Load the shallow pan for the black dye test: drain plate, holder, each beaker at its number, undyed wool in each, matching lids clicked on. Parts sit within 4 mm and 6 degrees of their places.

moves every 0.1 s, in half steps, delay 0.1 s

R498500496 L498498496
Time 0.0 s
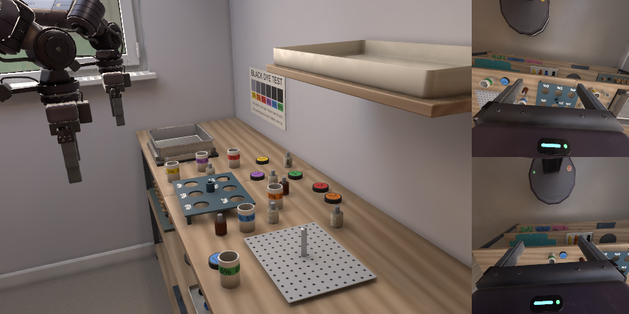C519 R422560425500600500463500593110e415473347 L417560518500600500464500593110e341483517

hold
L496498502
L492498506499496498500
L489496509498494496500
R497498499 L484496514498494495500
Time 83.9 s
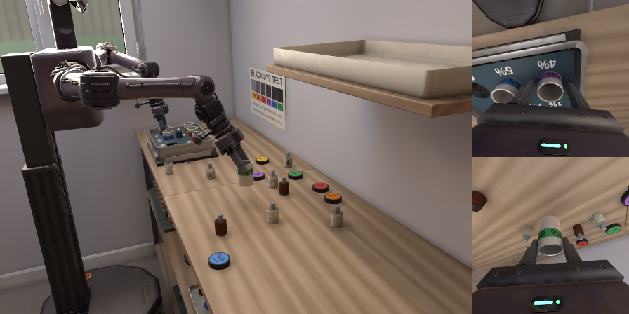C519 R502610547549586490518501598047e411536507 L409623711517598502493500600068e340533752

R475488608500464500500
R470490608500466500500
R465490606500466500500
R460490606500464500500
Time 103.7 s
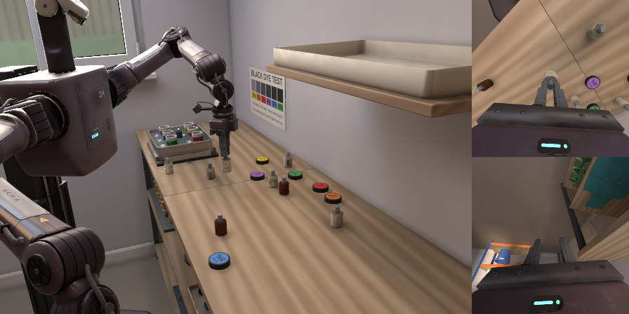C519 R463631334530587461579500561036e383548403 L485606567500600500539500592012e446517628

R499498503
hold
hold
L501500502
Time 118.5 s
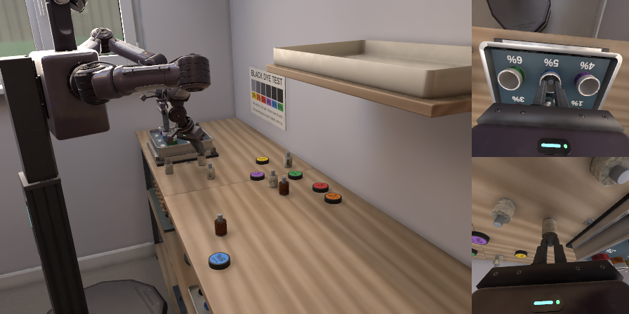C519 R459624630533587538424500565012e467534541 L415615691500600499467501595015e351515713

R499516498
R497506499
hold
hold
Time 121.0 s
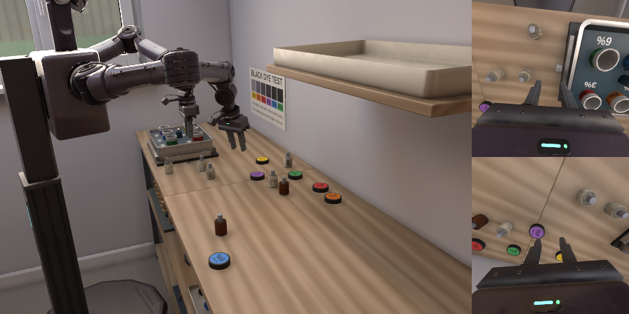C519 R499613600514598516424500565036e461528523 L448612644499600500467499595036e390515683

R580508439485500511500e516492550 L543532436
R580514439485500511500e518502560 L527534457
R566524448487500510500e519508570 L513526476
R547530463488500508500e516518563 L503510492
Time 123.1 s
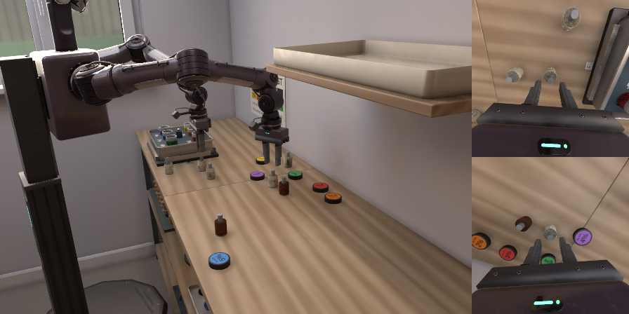C519 R525621581500600500425500566036e466529540 L459621629500600500467500595036e400523668

L496528502e506538504
L496526502e505526498
L496520500
L496512500
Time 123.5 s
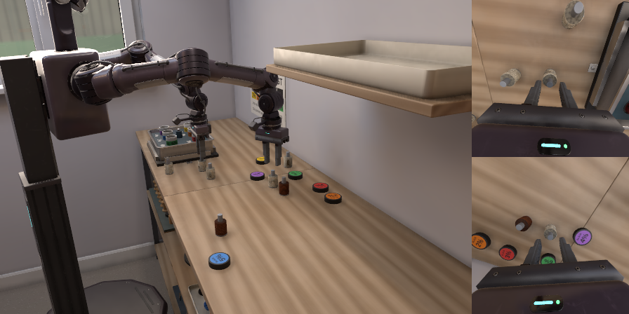C519 R525621581500600500425500566036e466529540 L459627629500600500467500595036e401529669

hold
hold
hold
L498498501500498500464
hold
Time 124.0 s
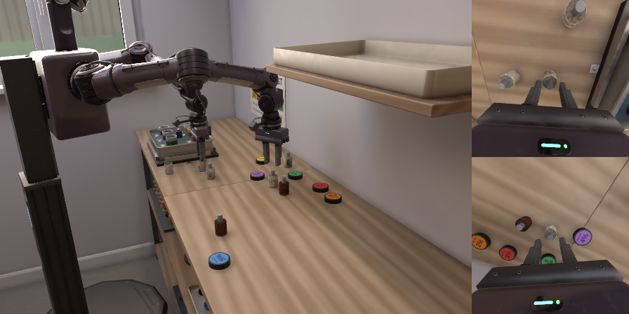C519 R525621581500600500425500566036e466529540 L458628629500600500467500594036e401530669

hold
hold
hold
hold
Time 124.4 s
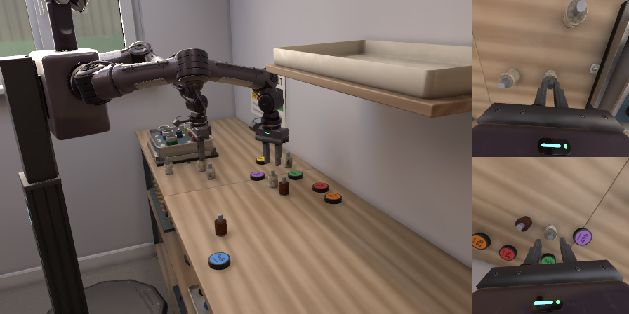C519 R525621581500600500425500566036e466529540 L459628629500600500467500594013e401530668

L496492500
L496482500
L493462510
L491440524500498500500
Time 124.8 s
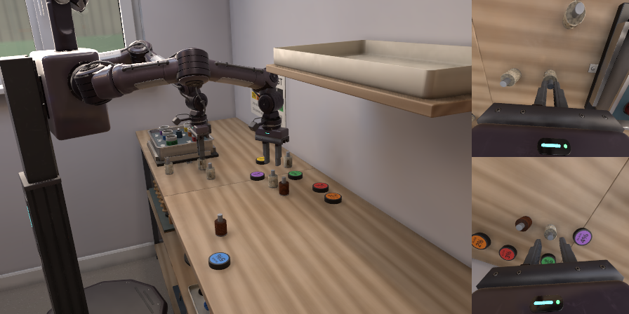C519 R525621581500600500425500566036e466529540 L458626629500600500467500594012e401529669

L486430546500494500500
L481434568500492500500e470458545
L478444582498492501500
L476450588498494501500
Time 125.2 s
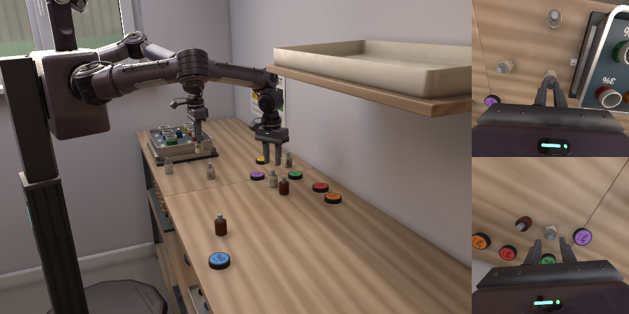C519 R525621581500600500425500566036e466529540 L456611641501600500462500593012e396520677

L474458589500494500500
L475462590503492501500
L474466593501492502500e459468532
L473470596500492500500e457462526
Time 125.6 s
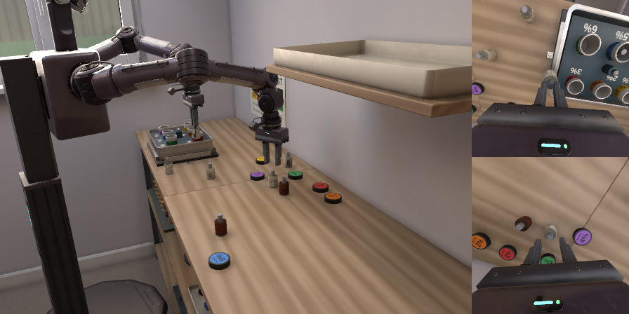C519 R525621581500600500425500566036e466529540 L451602661500600500457500590012e385515690

L474472598500494500500e458476528
L474476598500494500500e462488528
L474480598500492500500e466494527
L474482598500492500500e471496522
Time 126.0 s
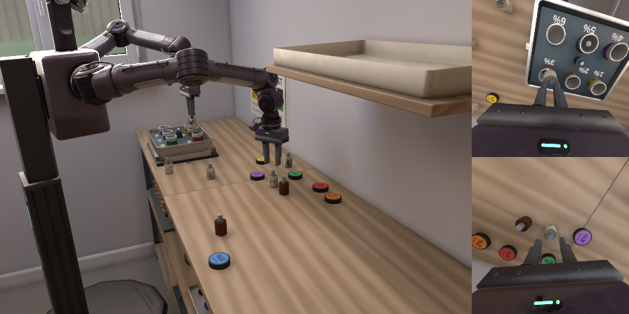C519 R525621581500600500425500566036e466529540 L445597683500600499453501588012e375509697

R496498500 L474488598502494499500e475500518
L475490599502494499500e479504516
L472496598500492500500e484506514
L473506596500492500500
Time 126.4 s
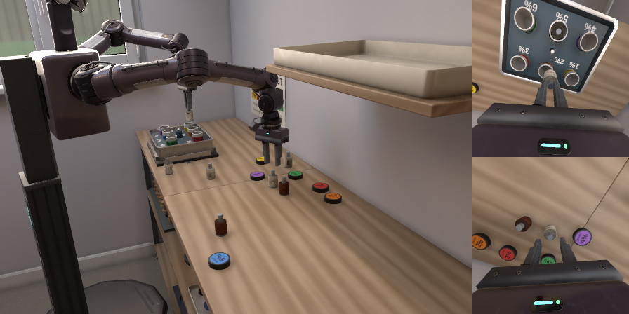C519 R525621581500600500425500566036e466529540 L440594705501600500448501585012e367508703

L476520583502494499500
L483532558502494499500
L490528531
L493516510
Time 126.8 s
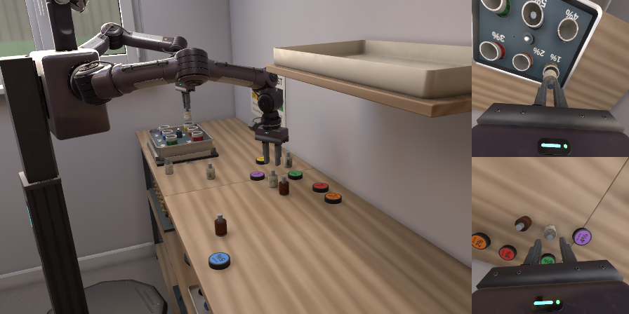C519 R525621581500600500425500566036e466529540 L436599721501600500444501583012e364511706

L497504499500500500500
hold
hold
L497500499
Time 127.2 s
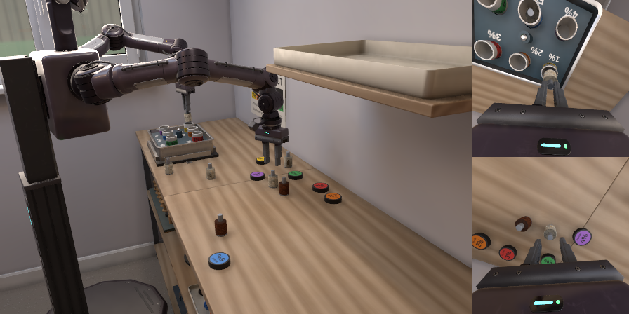C519 R525621581500600500425500566036e466529539 L436601722501600500444500583012e364512706

hold
hold
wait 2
L497498497
hold
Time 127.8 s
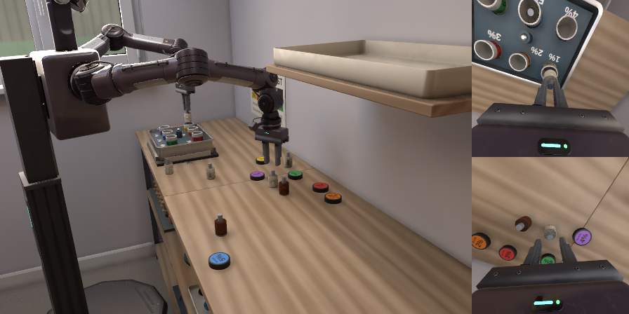C519 R525621581500600500425500566036e466529540 L436601722501600500444500583012e364512706

hold
hold
R497512499 L497504499
R497524499 L498512496
R497528499503498501500 L498524496
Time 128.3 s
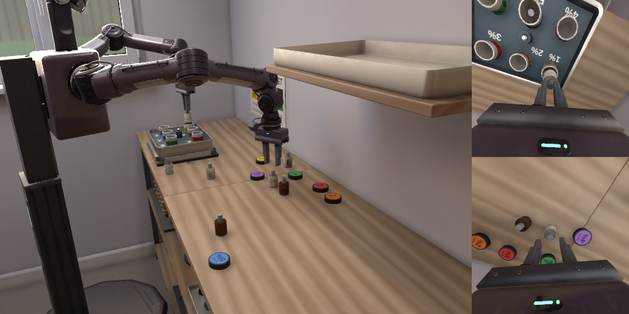C519 R525622581500600500425500566036e466530540 L436601722501600500444500583012e364513706

R498524501 L497534499
R496518500500500500500 L496544500
R496510502 L497552499
R496504500 L498554501
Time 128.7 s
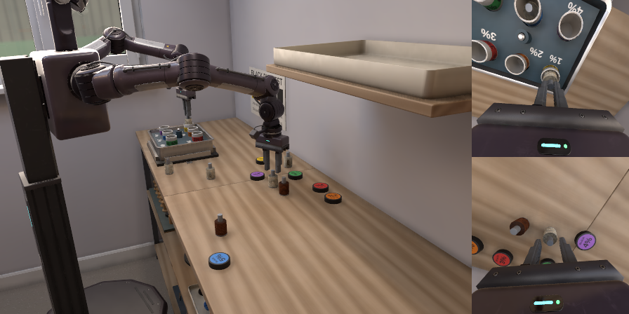C519 R525628581499600501424499565036e466533540 L436609721500600500444500583012e365517707

L496550500
L496534500
L497518499
hold
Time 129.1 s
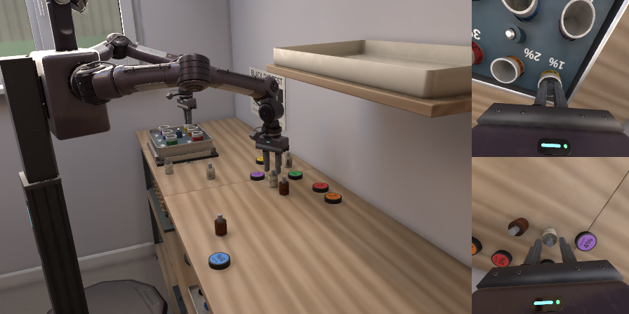C519 R525629581500600500424499565036e466533541 L436620721500600500444500583012e367522708

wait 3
R497498499500500500464 L496500500500500500510
L496500500500500500503
hold
hold
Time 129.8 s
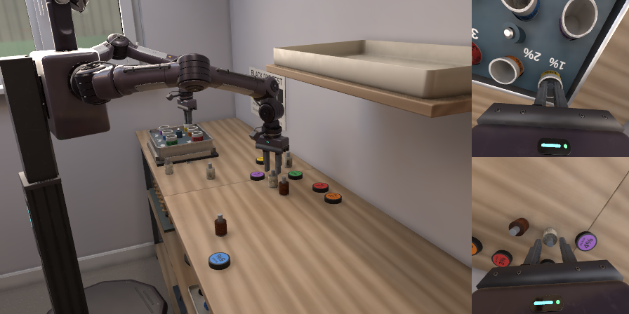C519 R525628581499600501424499565036e466533541 L437620721500600500444500583012e367523708

hold
hold
hold
L497498499
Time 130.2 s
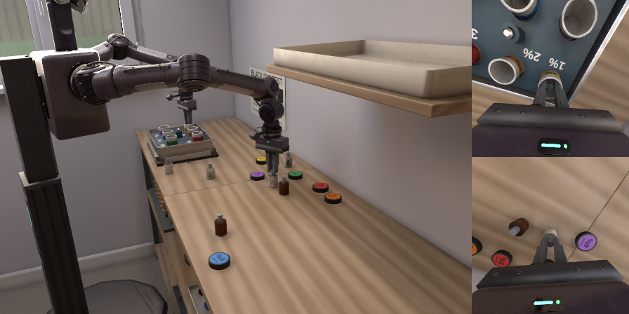C519 R525628581499600500424499565013e466533541 L436620721500600500444500583015e367523708

hold
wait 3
L497494499
L497478499
L497462499
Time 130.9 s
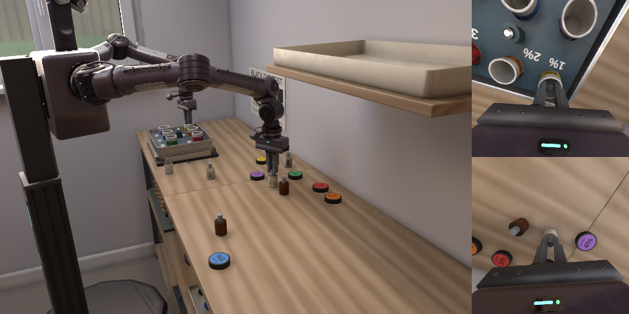C519 R525628581499600500424499565013e466533541 L436620721500600500444500583015e367523708

L497472499
hold
hold
hold
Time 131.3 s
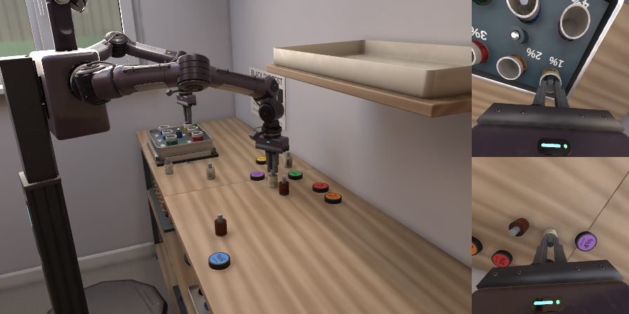C519 R525628581500600501424499565013e466533541 L436615721500600500444500583015e366520708

L496498500
R496496500
R496486500
R495474502
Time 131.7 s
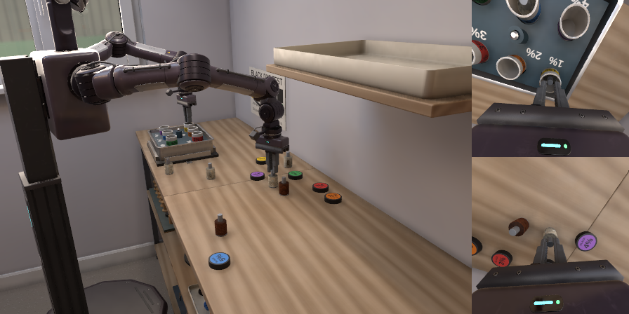C519 R525628581499600500424499565013e466533541 L436615721500600500444500583015e366520708

R482462519
R469454538
R453456556
R443460572
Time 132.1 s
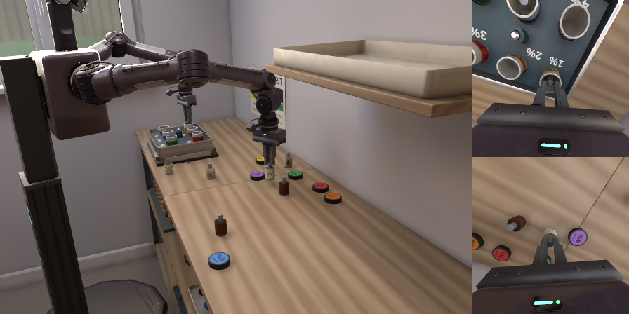C519 R522621585500600501424499565013e466530540 L436615721500600500444500583015e366520708

R439464578e500478533
R437466579e498466545
R437468579500500500500e498474545
R437472579e496476550
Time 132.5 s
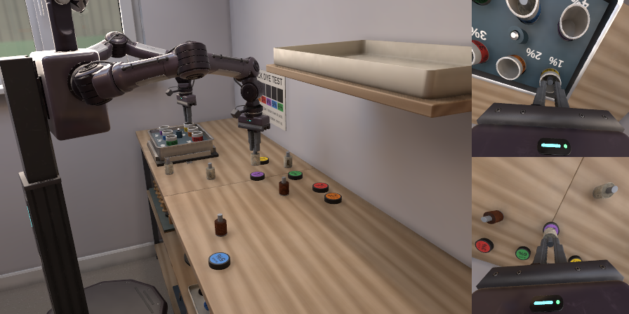C519 R509613602500600500424500565013e465524544 L436615721500600500444500583015e366520708

R437474579e494474553
R437474579e493480558
R437476579e490480564
R439478578e485478568
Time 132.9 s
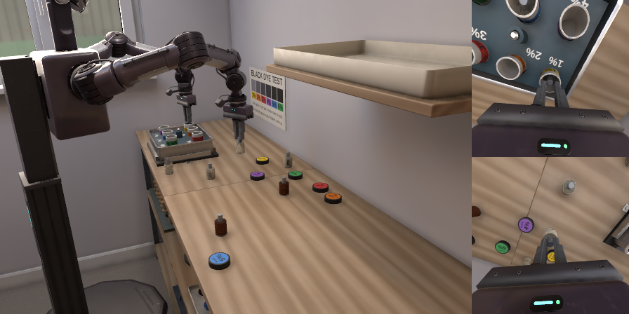C519 R495607620500600500424500565013e464518554 L436615721500600500444500583015e366520708

R439478578e483484569
R437478579e481490570
R437480579e474484573
R437482579e469486576
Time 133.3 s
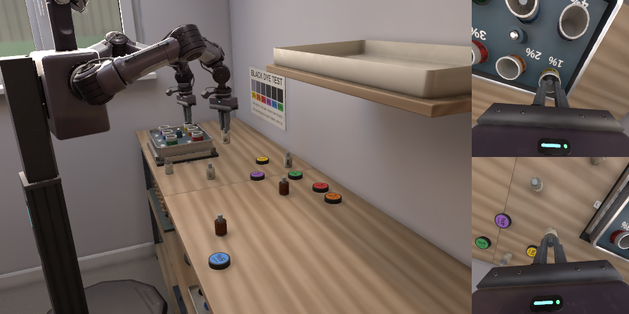C519 R482603638500600500424500565013e460514569 L436615721500600500444500583015e366520708

R436482577e467496577
R437484579e464504576
R439486578e459508578
R436490577e448502579
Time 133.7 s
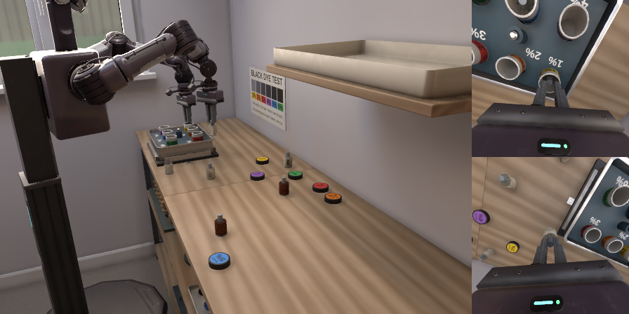C519 R468599656500600500424500565013e453511584 L436615721500600500444500583015e366520708

R436494577e439502578
R442498575e437512575
R452508559
R467516539
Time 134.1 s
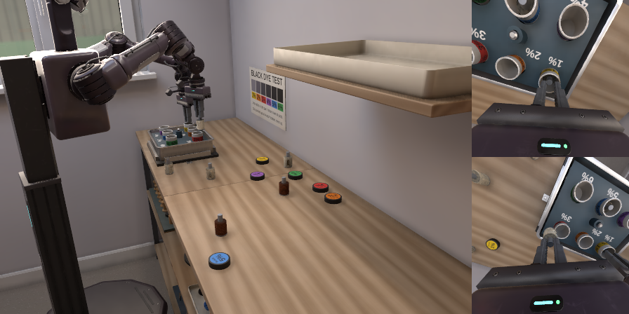C519 R454598674500600500424500565013e440512601 L436615722500600500444500583015e366520708

R483514516
R496508500
hold
hold
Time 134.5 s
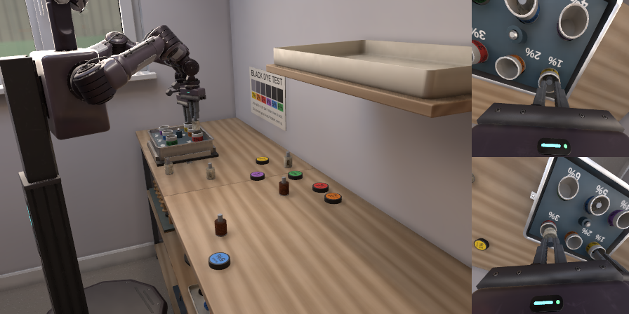C519 R450601680500600500424500565013e436515607 L436615722500600500444500583015e366520708

R498498496
hold
hold
R502504490
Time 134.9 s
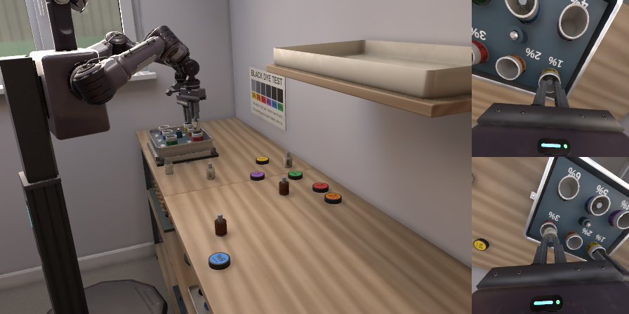C519 R450601680500600500424500565013e436516607 L436615722500600500444500583015e366520708

R503510488 L500498496
R502522490
R501534493
R498546496
